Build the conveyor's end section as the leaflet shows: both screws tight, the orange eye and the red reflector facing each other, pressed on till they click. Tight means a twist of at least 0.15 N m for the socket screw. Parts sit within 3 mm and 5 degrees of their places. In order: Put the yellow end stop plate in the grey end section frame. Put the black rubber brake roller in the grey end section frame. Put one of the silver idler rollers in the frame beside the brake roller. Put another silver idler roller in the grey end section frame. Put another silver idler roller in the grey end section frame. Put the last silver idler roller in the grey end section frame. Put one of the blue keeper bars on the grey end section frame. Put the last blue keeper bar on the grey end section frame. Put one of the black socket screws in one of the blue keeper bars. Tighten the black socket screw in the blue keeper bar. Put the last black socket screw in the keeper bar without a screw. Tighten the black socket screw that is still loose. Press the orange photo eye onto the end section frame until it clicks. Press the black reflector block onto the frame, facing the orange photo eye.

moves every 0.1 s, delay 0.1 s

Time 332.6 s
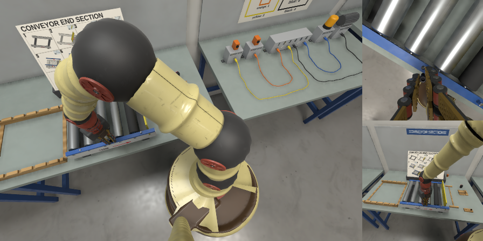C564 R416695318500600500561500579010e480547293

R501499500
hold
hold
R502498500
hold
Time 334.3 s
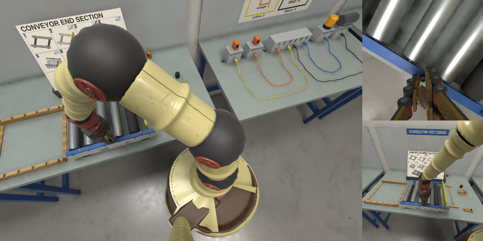C564 R414700320500600500561500579010e476550295

hold
R501499500500516500500
R501499500500534500500
R501499500500547500500
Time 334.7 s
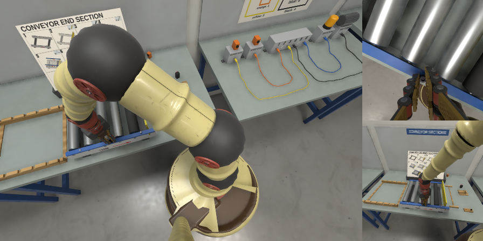C564 R414700320500600500572500569010e476550295

R501500500500554500500
R501500500500557500500
R501500500500557500500
R501500500500558500500
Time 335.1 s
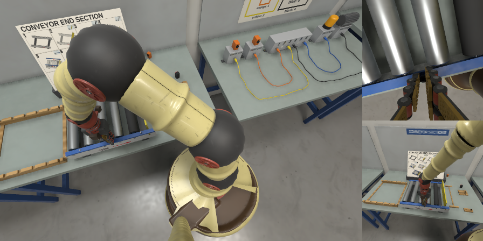C564 R414700320500600500600500498010e476550295

R501500500500558500500
R501500500500558500500
R501500500500558500500
R501500500500558500500
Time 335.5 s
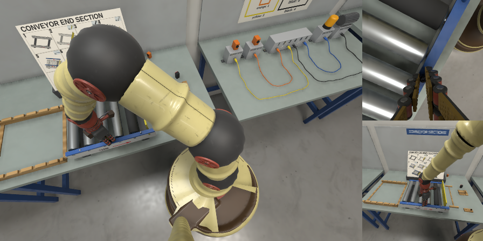C564 R414700320500600500564500423010e476551295

R501500500500558500500
R501500500501558500500
R501499500501557500500
R501499500500557501500
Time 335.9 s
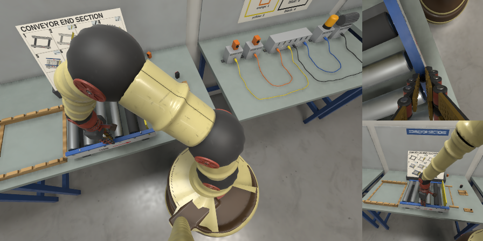C564 R414700320501600500485500401010e476551295

R501499500500558501500
R501499500500558501500
R501499500500558500500
R501499500500558500500
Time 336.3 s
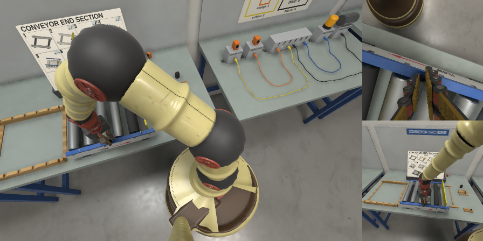C564 R414701320500600500416500445010e476550295

R501500500501558501500
R501500500501558501500
R501500500500558500500
R501500500500558500500
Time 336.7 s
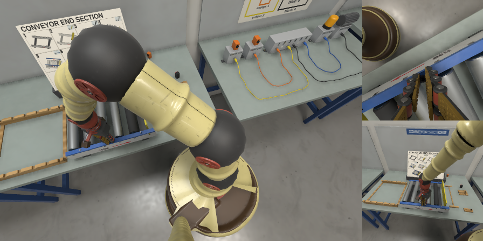C564 R414701320500600500404500527010e476551295

R501500500500558500500
R501500500500557500500
R501500500501557500500
R501499500501553500500
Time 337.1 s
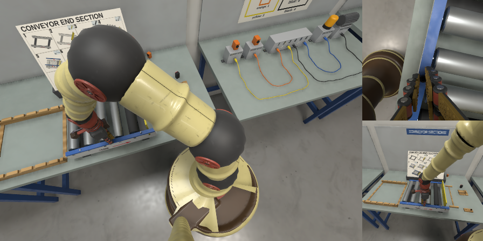C564 R414701320500600500456500590010e476551295

R501499500500546500514
R501499500500528501509
R501499500500511500500
R501499500500502500500
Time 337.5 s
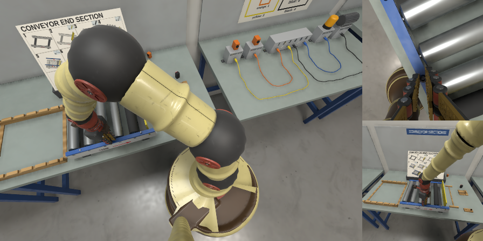C564 R414701320500600500509500600010e476551295

hold
hold
hold
hold
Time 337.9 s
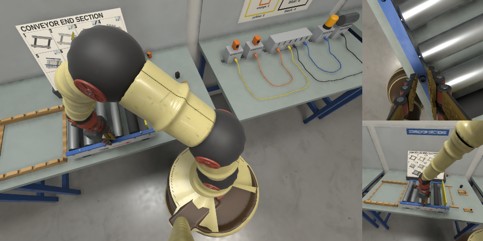C564 R414701320500600500509500600019e476551295

hold
hold
hold
R502498500
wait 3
R501497500500484500500
R501495500500466500500
R501496500500453500500
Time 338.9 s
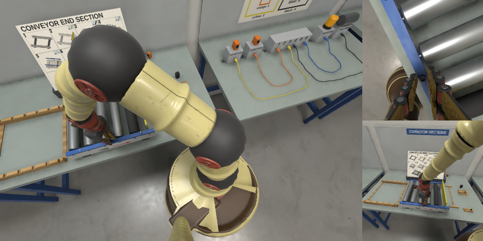C564 R414701320500600500501500600019e476551295

R502497500500446500500
R502498500500443500500
R501498500500443500500
R501499500500442500500
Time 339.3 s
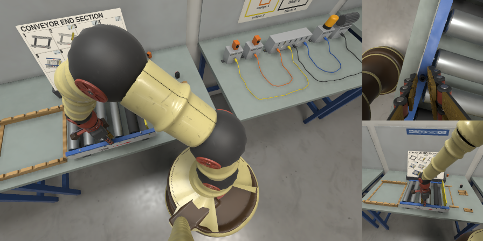C564 R414700320500600500432500574019e477550294

R502499500500442500500
R502498500499442500500
R502498500499443500500
R501498500500443500500
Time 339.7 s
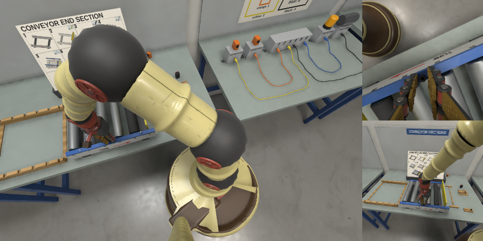C564 R414700320500600500400500498019e477550295

R501499500500442500500
R501498500500442500500
R502498500500442500500
R502498500500443500500
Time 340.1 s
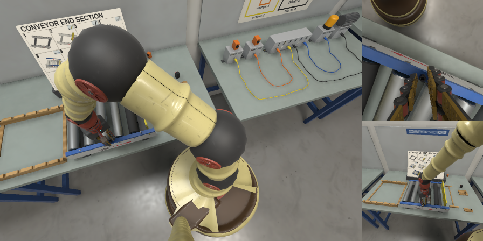C564 R414700320500600500435500424019e477550295

R502499500500443500500
R501498500500442500500
R501498500500442500500
R501498499500442500500
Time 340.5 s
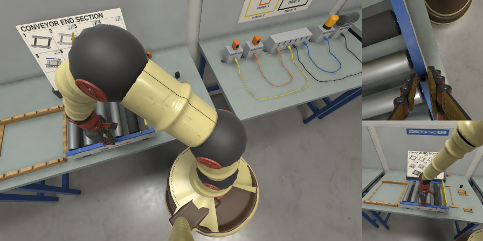C564 R414700320500600500513500401019e477550295

R502499499500443500500
R502498500500443500500
R501498500500442500500
R501498500500442500500
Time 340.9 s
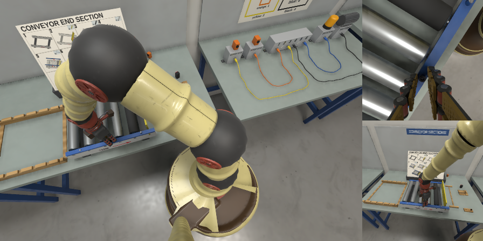C564 R414700320500600500583500444019e477550295

R501499500500442500500
R501498500500442500500
R502498500500443500500
R502500500500448500500
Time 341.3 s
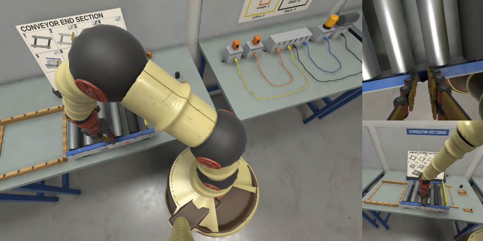C564 R414700320500600500597500525019e477550295

R502501500500456500481
R501501499500473500500
R501499499500489500500
hold
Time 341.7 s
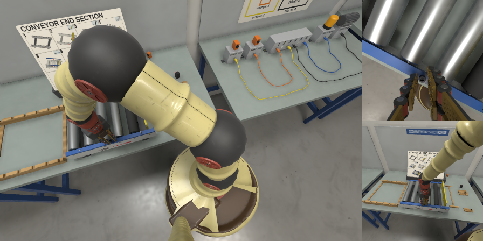C564 R414701320500600500564500577019e476551295

R502498500500502500500
R502498500500516500500
R501498500500533501500
R501498500500546501500
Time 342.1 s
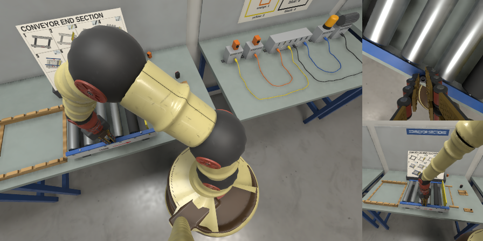C564 R414701320500600500569500572011e476551295

R501498500500554500500
R501498500500557500500
R501498500500558500500
R501498500500558500500
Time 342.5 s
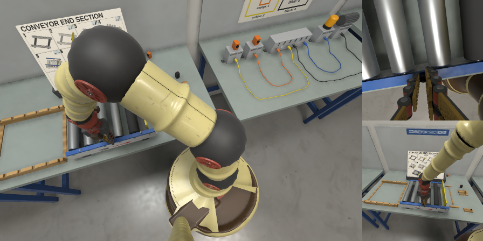C564 R414701320500600500600500506010e476551295

R501498500500557500500
R501498500500557500500
R501498500500558501500
R502498500500558501500
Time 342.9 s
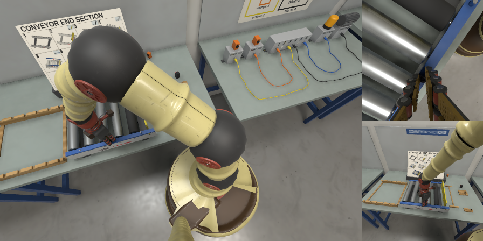C564 R414701320500600500571500430010e476551295

R501498500500558500500
R501498500500558500500
R502498500500557500500
R502498500500557501500
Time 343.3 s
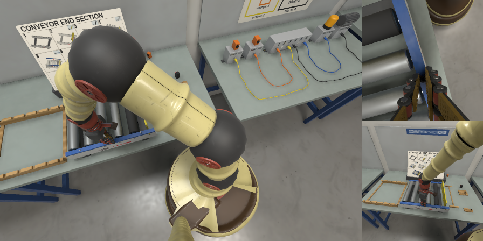C564 R414701320500600500494500400010e476551295

R502498500500558500500
R501498500500558500500
R502498500501558500500
R502498500501558500500
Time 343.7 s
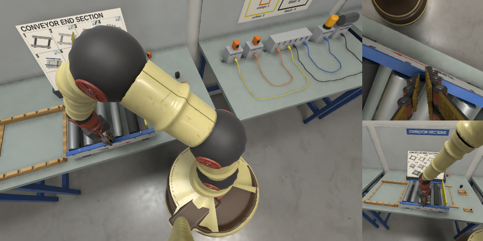C564 R414701320500600499422500438010e476551295

R502498500500557500500
R502498500500557500500
R501498500501558500500
R501498500501558500500
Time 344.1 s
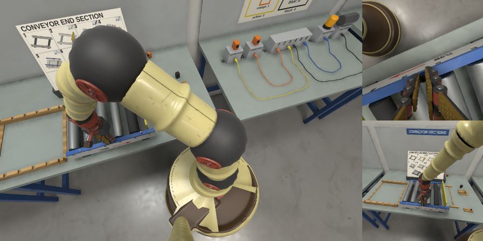C564 R414701320500600500401500517010e477551295

R501498500500558501500
R501498500500557501500
R501498500501557500500
R501498500501553500500
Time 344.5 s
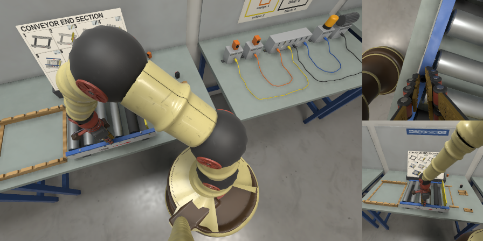C564 R414701320500600499447500585010e477551295

R501498500500546500514
R501498500500528500509
R502498500500511500500
hold
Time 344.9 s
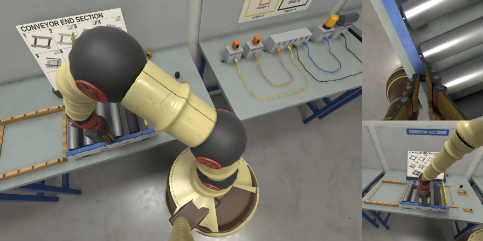C564 R414701320500600500508500600010e476551295

hold
hold
hold
hold
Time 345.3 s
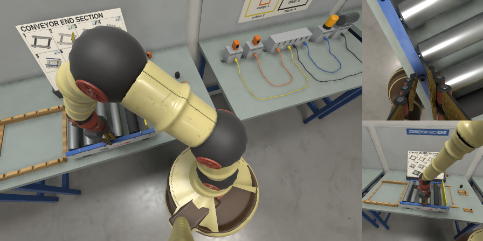C564 R414701320500600500510500600019e476551295

hold
R501496500500484500500
R501495500500466500500
R501495500500453500500
R502497500500446500500
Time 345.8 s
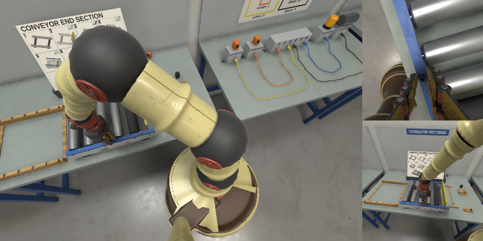C564 R414700320500600500486500599019e477551295

R501498500500443501500
R501499500500442500500
R502498500500442500500
R502498500500442500500
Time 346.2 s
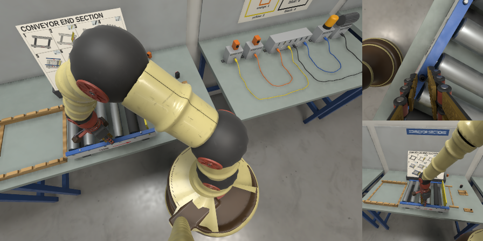C564 R414700320500600500419500558019e477551294

R502498500500443500500
R501499500500443500500
R501498500500442500500
R501498500500442500500
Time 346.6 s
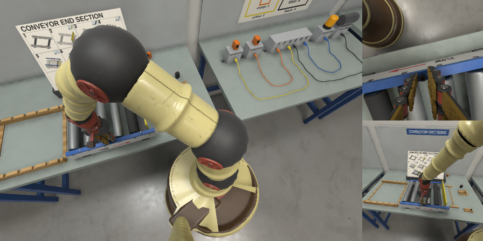C564 R414700320500600500402500478019e477550294

R502498500500442500500
R502499500500442500500
R501499500500442500500
R501498500500443500500
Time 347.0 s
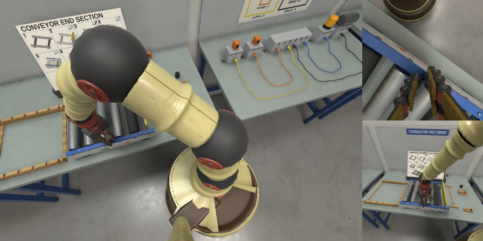C564 R414700320500600500452500412019e477550294

R501498500500443500500
R502498500500442500500
R502498500500442500500
R501498500500442500500
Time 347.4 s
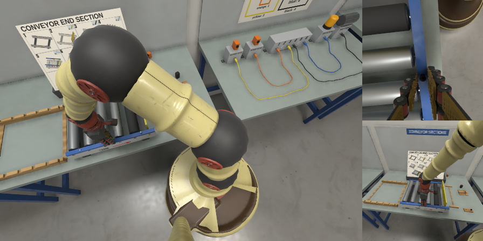C564 R414700320500600500534500406019e477550295

R501498499500442500500
R501499499500442500500
R502499500500443500500
R502498500500443500500
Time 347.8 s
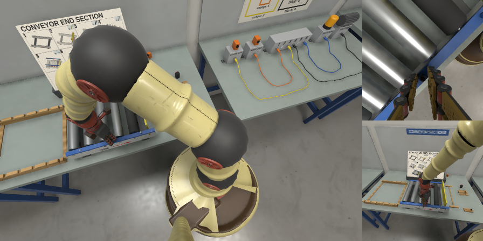C564 R414700320500600500593500463019e477551294

R502498500500442500500
R501498500500443500500
R501500500500448500500
R501501500500455501481
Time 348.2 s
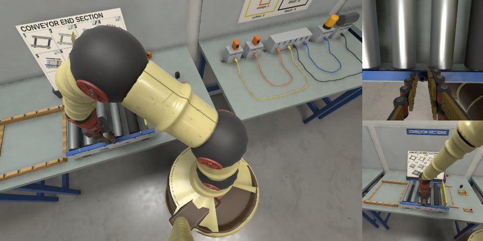C564 R414700320501600500590500544019e477551295

R502501499500472501500
R502499499500489500500
hold
R501498500500503500500
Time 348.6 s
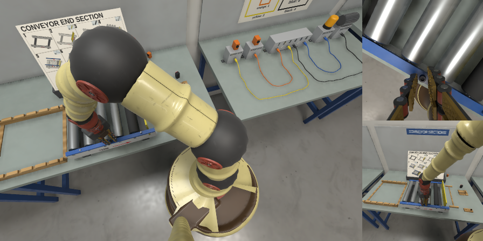C564 R414701320500600500562500578019e477551294

R501498500500517500500
R501498500500532500500
R501498500500546500500
R501498500500554501500
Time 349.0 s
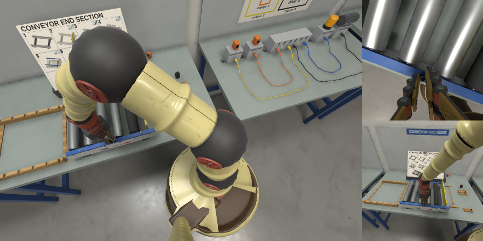C564 R414701320501600500579500562011e477551295

R501498500500557501500
R501498501500557500500
R501498501500558500500
R501498501500558500500
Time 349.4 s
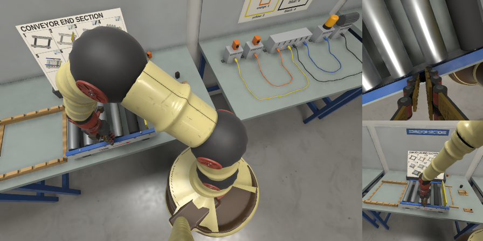C564 R414701320500600500599500486010e476551295

R502498500501558500500
R502498500501557500500
R502498500500557500500
R502498500500558501500
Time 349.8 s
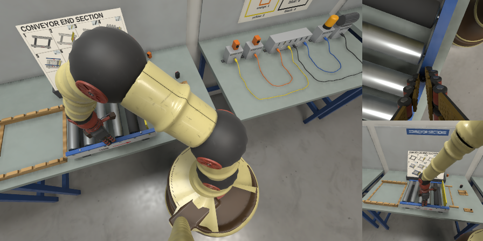C564 R414701320500600500555500416010e476551295

R502498500500558500500
R502498500500558500500
R502498500500557500500
R502498500501557500500
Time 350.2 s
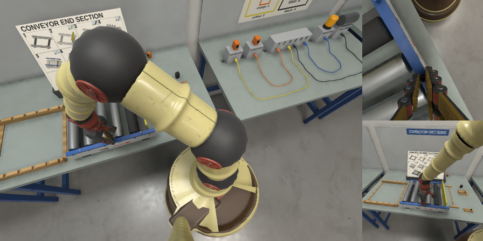C564 R414701320500600500474500404010e477551295

R502498500501558500500
R502498500500558500500
R502498500500558500500
R502498500501558500500
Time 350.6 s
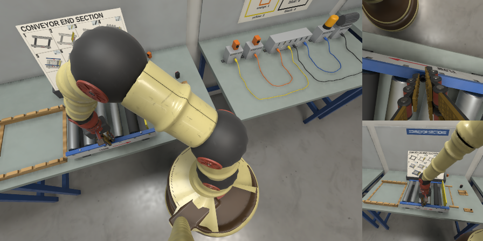C564 R414701320500600500410500456010e477551295

R501498500501557500500
R501498500500557500500
R501498500500558500500
R501498500500558500500
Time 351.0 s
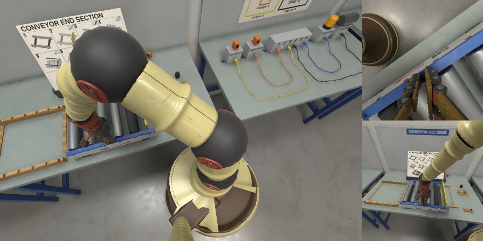C564 R414701320500600500407500537010e477551295

R501498500501557500500
R501498500501557500500
R501498500500553500500
R501498500500546500514
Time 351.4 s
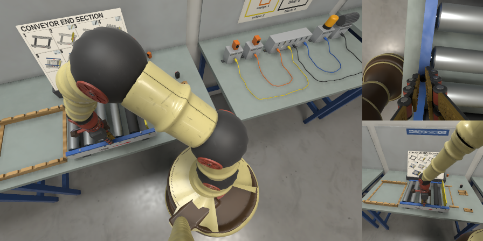C564 R414701320500600500476500597010e477551295

R501498500500528500509
R501498500500511500500
hold
hold
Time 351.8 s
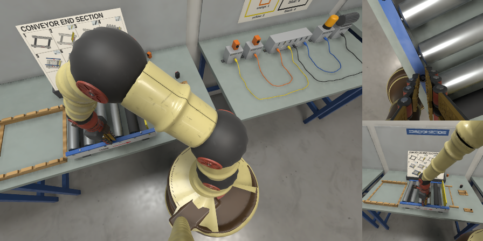C564 R414701320500600500510500600010e476551295

hold
hold
hold
hold
R502496500500484501500
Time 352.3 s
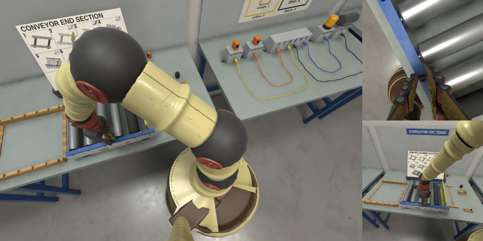C564 R414701320500600500510500600019e476551295

R502494501500466501500
R502495501500453500500
R501497500500446500500
R501499499500443500500
